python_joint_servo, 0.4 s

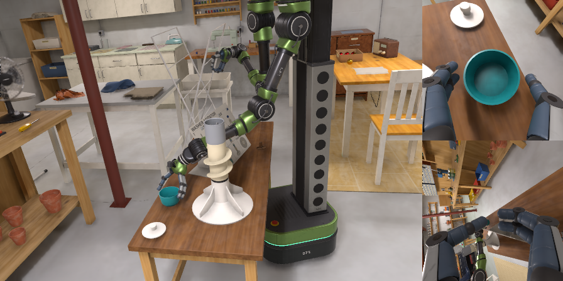R joints 75 -10 139 103 -99 118, 354 -376 439, 77 29 -56, -41 -44 -80, 16, tips 0 -17 130, 12 16 131, -12 16 131. L joints 7 19 54 35 -23 84, 712 327 56, 49 45 -75, 68 -73 0, 119, tips 0 68 146, 12 -67 147, -12 -67 147. Torso joints 618. Base. Camera 662 1615 852, -11 -91 -41, -98 17 -10
right.servo_j([1.302, -0.181, 2.423, 1.804, -1.722, 2.053])
right.gripper.move(0.016)
right.move_thumb(0.000, -0.017, 0.130)
right.move_index(0.012, 0.016, 0.131)
right.move_middle(-0.012, 0.016, 0.131)
left.servo_j([0.120, 0.339, 0.940, 0.610, -0.400, 1.464])
left.gripper.move(0.119)
left.move_thumb(0.000, 0.068, 0.146)
left.move_index(0.012, -0.067, 0.147)
left.move_middle(-0.012, -0.067, 0.147)
torso.move(0.618)
base.move(0.000, 0.000, 0.000)

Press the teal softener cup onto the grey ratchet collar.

left.servo_j([0.124, 0.369, 0.845, 0.717, -0.350, 1.348])
left.gripper.move(0.118)
